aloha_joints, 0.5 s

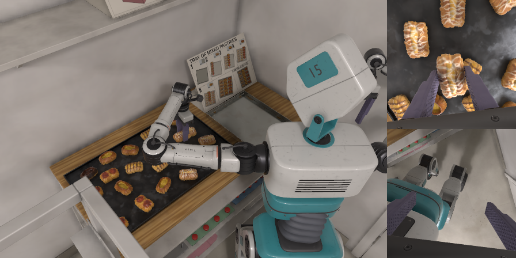R joints 148 52 -102 120 -32 97 -118, 240 -170 314, -14 13 -98, 15 -98 -15, 128. L joints 83 87 -75 108 -88 98 -41, 369 462 101, -1 0 -100, -88 -48 1, 48. Torso joints 314. Base. Camera -651 423 1183, 70 -1 -72, -1 -100 0
[1.441, 1.520, -1.305, 1.884, -1.531, 1.707, -0.709, 0.37, 2.589, 0.903, -1.787, 2.097, -0.550, 1.696, -2.058, 1.00, 0.314, 0.000, 0.000, 0.000]

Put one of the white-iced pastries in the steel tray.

[1.531, 1.145, -1.400, 1.683, -1.565, 1.702, -0.455, 0.37, 2.592, 0.903, -1.792, 2.097, -0.549, 1.695, -2.060, 1.00, 0.314, 0.000, 0.000, 0.000]
